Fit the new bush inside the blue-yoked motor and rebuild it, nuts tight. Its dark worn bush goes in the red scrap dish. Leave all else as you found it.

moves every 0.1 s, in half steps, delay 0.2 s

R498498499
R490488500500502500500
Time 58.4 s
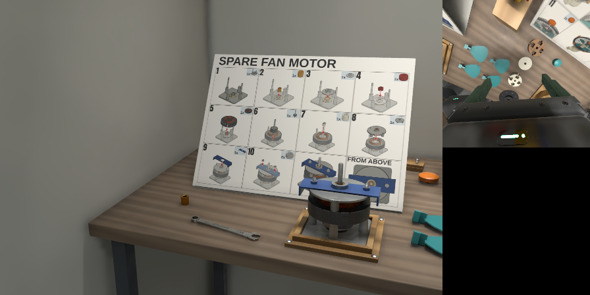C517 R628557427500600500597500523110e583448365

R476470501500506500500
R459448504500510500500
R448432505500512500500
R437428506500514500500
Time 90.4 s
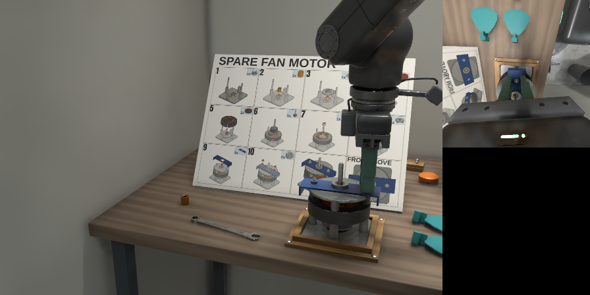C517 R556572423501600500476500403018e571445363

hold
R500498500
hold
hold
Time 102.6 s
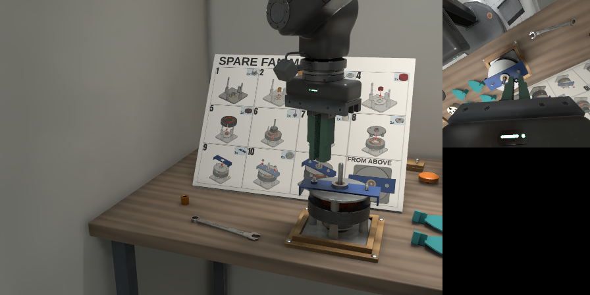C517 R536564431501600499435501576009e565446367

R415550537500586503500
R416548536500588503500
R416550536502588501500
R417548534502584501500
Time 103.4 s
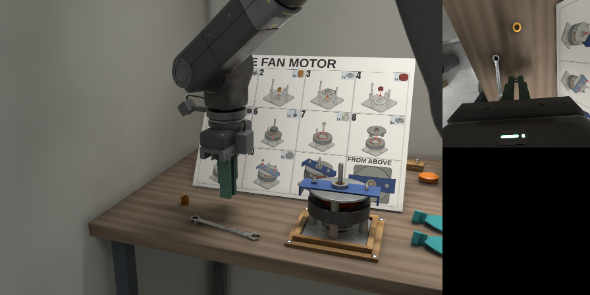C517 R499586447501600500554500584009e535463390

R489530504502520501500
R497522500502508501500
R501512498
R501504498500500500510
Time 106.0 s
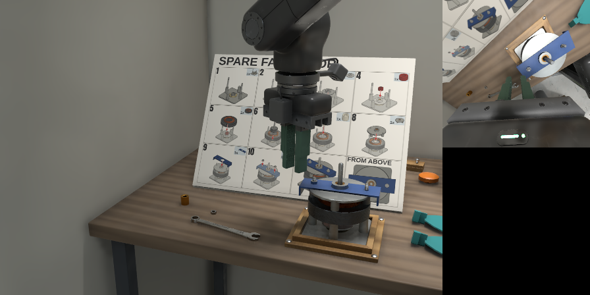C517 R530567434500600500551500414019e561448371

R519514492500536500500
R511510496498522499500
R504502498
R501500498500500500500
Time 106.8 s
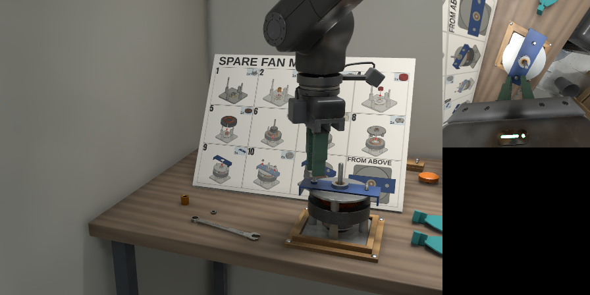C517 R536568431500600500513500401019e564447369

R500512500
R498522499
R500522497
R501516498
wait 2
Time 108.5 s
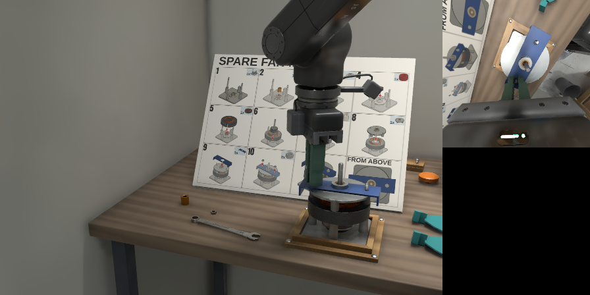C517 R536573431500600500513500401009e561448372

R501498498500392500500
R501498498500390500500
R501498498500390500500
R501498498500390500500
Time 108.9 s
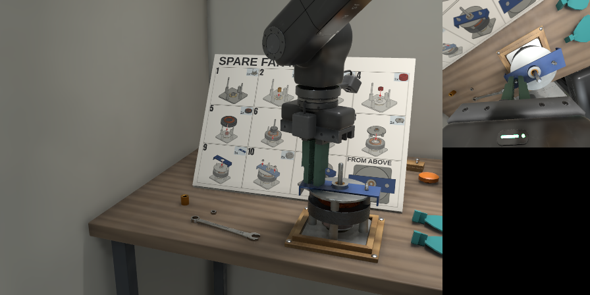C517 R536573431500600500570500429009e561448372

R501498498500390500500
R501498498500390500500
R501498498500390500500
R501498498500388500500
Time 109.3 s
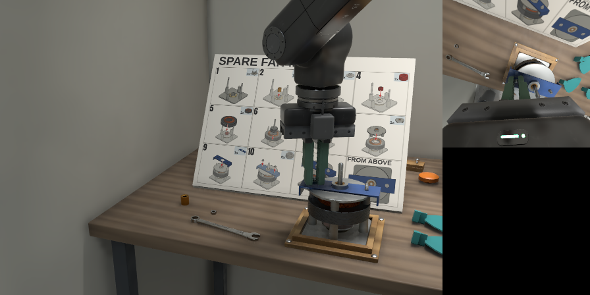C517 R536573431500600500599500514009e561448372

R501498498500388500500
R501498498500390500500
R501498498500390500500
R501498498500390500500
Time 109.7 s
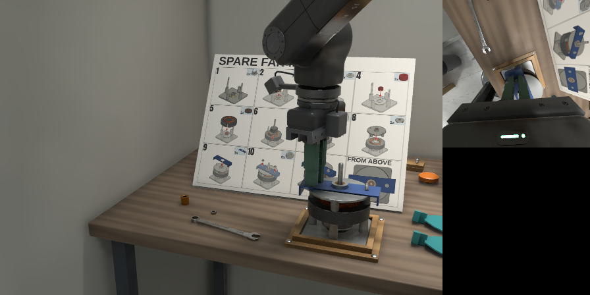C517 R536573431500600500555500583009e561448372

R501498498500390500500
R501498498500390500500
R501498498500390500500
R501498498500390500500
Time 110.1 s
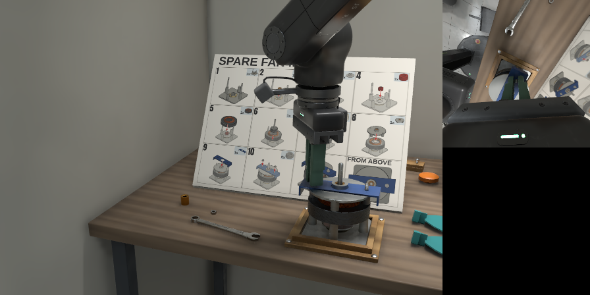C517 R536573431500600500476500597009e561448372

R501498498500390500500
R501498498500390500500
R501498498500390500500
R501498498500390500500
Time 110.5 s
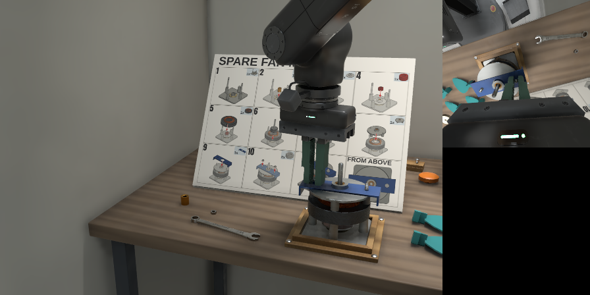C517 R536573431500600500412500547009e561448372

R501498498500398500510
R501498498500436500509
hold
hold
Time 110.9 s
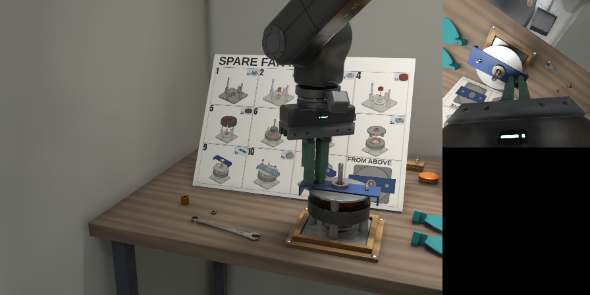C517 R536573431500600500405500469009e561448371

R501500498500506500500
R501500498500536500500
R503500500500570500500
R503500500500594500500
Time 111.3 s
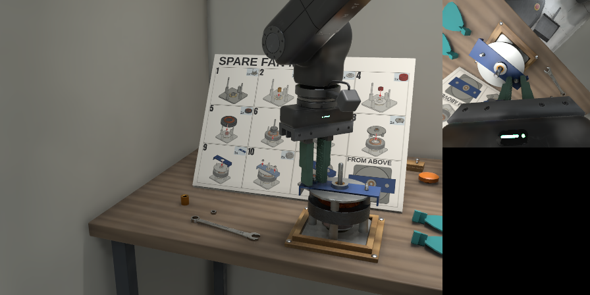C517 R536573431500600500408500461018e561448371

R501498498500604500500
R501498498500608500500
R501500498500610500500
R501500498500612500500
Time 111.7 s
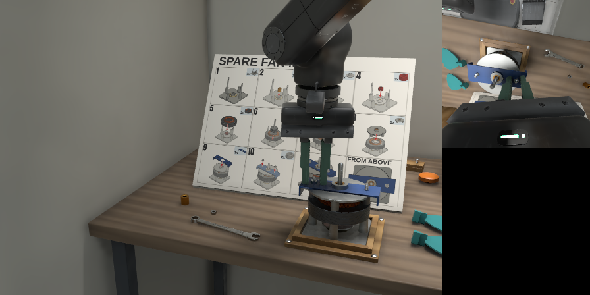C517 R536573431500600500401500515018e561448372

R501498498500610500500
R503498500500610500500
R503500500500610500500
R501500498500610500500
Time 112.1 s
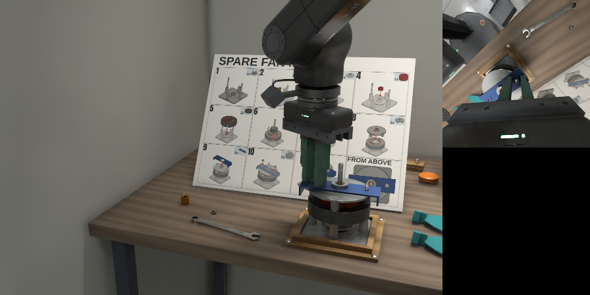C517 R536573431500600500453500588018e561448371

R501500498500610500500
R500498500500610500500
R500498500500610500500
R501500498500610500500
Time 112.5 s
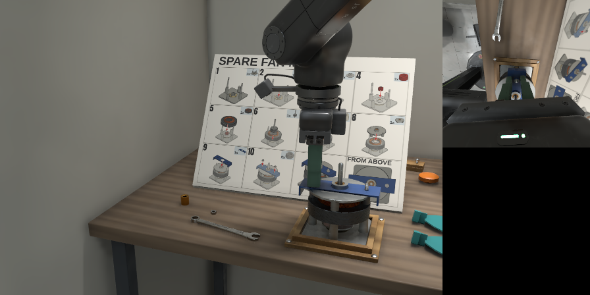C517 R536573431500600500534500594018e561448371

R503500500500610500500
R503498500500610500500
R501498498500612500500
R501500498500612500500
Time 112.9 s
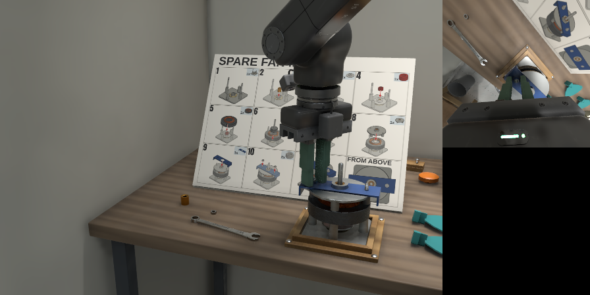C517 R536573431500600500592500538018e561448372

R501500498502610501500
R501498498502610501500
R501498498500610500500
R503500500499610502500
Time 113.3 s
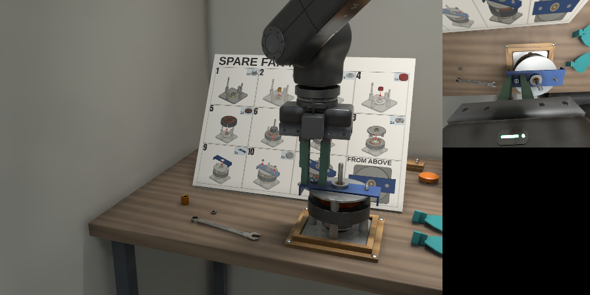C517 R536573431500600500594500466018e561448371

R503500500500608500500
R501498498500600500500
R501498498500584500500
R501500498500550500500
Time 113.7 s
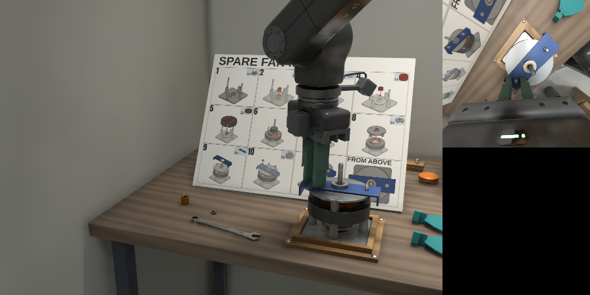C517 R536573431500600500529500404018e561448372

R501500498500518500500
hold
R503498500502500501482
hold
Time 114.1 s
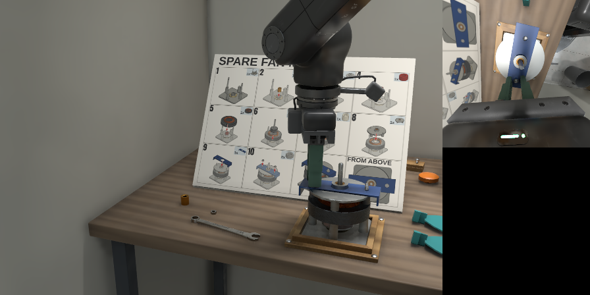C517 R536573431500600500489500401018e561448372

hold
hold
hold
hold
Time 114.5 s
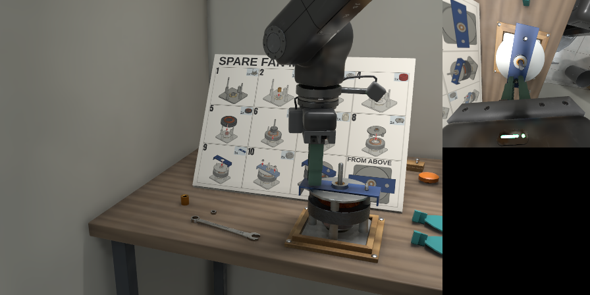C517 R536573431500600500489500401009e562448371

R501500498500464500500
R501500498500426500500
R501500498500404500500
R501500498500394500500
R501500498500390500500
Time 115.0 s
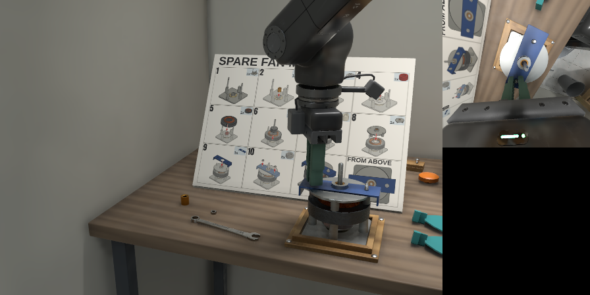C517 R536573431500600500516500401009e562448371

R501500498500390500500
R501500498500390500500
R501500498500390500500
R501500498500390500500
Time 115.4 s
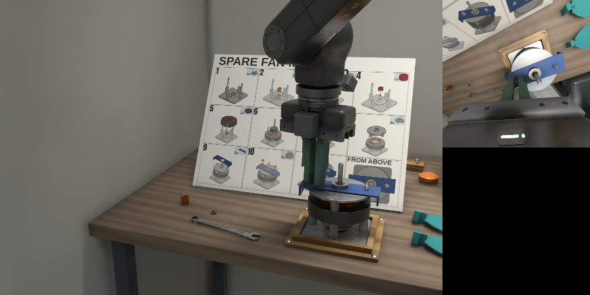C517 R536573431500600500577500436009e562448371

R501500498500390500500
R501500498500390500500
R501500498502390501500
R501500498502390501500
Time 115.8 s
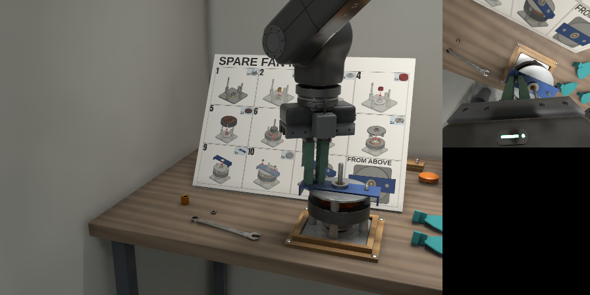C517 R536573431500600500597500523009e561448372

R501500498500390500500
R501500498500390500500
R501500498500390500500
R501500498500390500500
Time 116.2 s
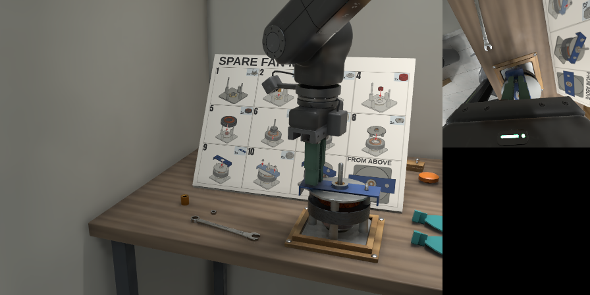C517 R536573431500600500548500588009e561448371

R501500498500390500500
R501500498500390500500
R501500498502388501500
R503500500502388501500
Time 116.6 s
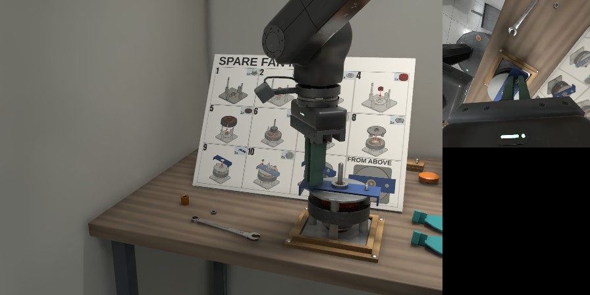C517 R536573431500600500468500595009e561448372

R503500500500390500500
R501500498500390500500
R501500498500392500500
R501500498500400500500
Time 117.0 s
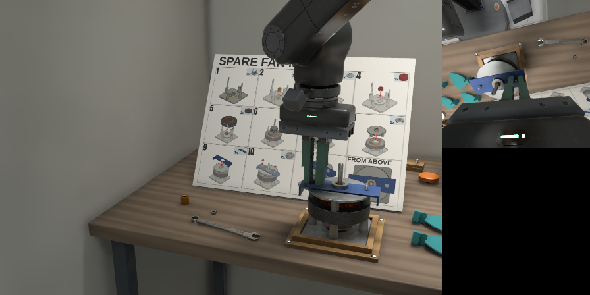C517 R536573431500600500412500548009e561448371

R501500498500416500510
R501500498500450500509
R501500498500482500500
hold
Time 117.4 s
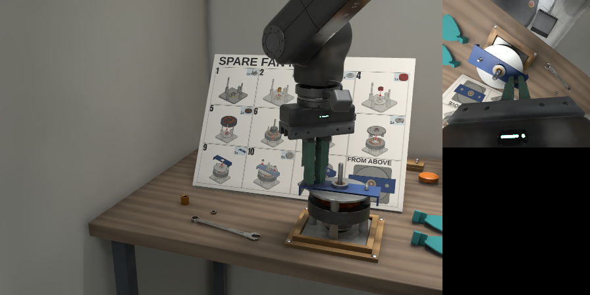C517 R536573431500600500404500473009e561448371

R502498501500506500500
R502498501500536500500
R501500498500570500500
R501500498502594501500
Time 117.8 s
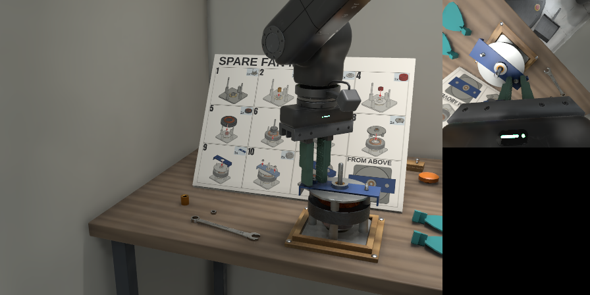C517 R536573431501600500408500461018e561448371

R501500498502606501500
R503498500500610500500
R503498500500610500500
R501500498500610500500
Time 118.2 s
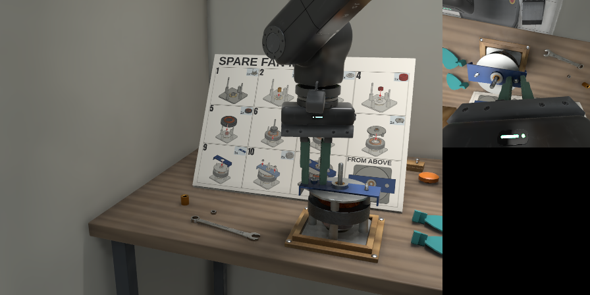C517 R536573431500600500401500514018e561448371

R501500498500610500500
R501498498500610500500
R501498498500610500500
R501500498499610502500
